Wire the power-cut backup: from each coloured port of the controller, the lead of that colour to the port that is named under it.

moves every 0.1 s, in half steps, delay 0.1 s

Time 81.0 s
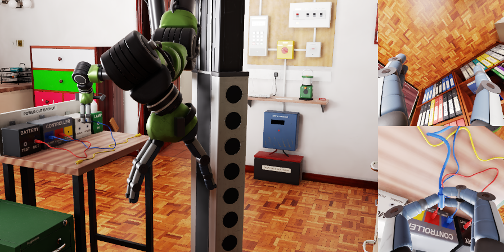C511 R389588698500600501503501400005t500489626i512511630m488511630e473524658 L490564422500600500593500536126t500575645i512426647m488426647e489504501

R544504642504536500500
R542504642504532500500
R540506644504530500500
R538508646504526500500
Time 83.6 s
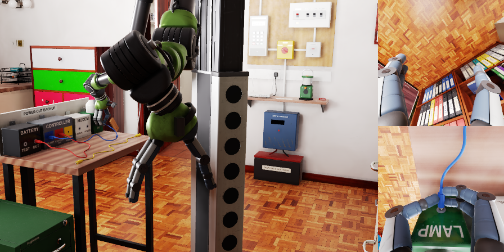C511 R390605763500600503466503406005t500489626i512511630m488511630e439520685 L490564422500600500593500536126t500575645i512426647m488426647e489504501

R470494516
R468494518
R470496518
R472496516502498502500
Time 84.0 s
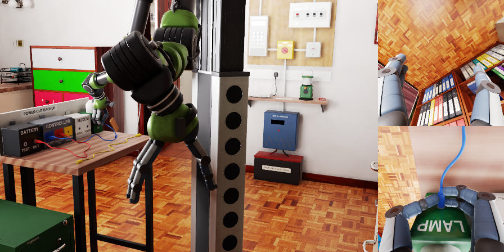C511 R388605764500600503466503406005t500489626i512511630m488511630e436519687 L490564422500600500593500536126t500575645i512426647m488426647e489504501

R479498513
R489500509
R495502507
R499502504
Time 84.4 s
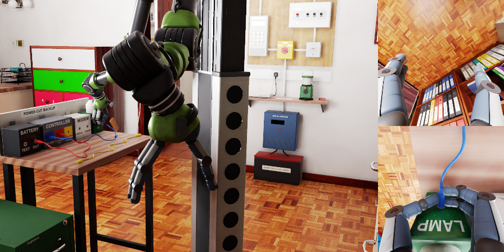C511 R388605764500600503467503406005t500489626i512511630m488511630e437519687 L490564422500600500593500536126t500575645i512426647m488426647e489504501

R498502502
hold
hold
hold
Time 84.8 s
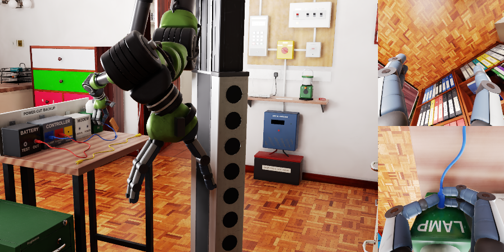C511 R389605764500600504467503406005t500489626i512511630m488511630e438519686 L490564423500600500593500536126t500575645i512426647m488426647e489504501

Rt500506497i500494497m500494497
Rt500499500i500499500m500499500
Rt500498500i500501500m500501500
Rt500497500i500503500m500503500
Rt500497500i500504500m500504500
Rt500495501i500506500m500506500
Rt500494502i500506500
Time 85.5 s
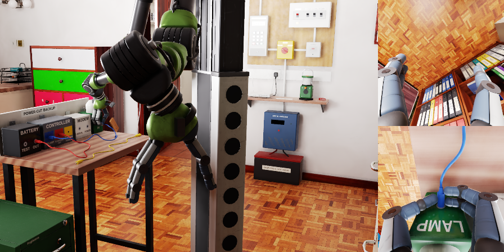C511 R388605764499600504467503406012t500485627i512514630m488514630e437519686 L490564423500600500593500536126t500575645i512426647m488426647e489504501

Rt500496502m500504500
R502494500i500502500m500503500
R504486500
R512476497i500499500
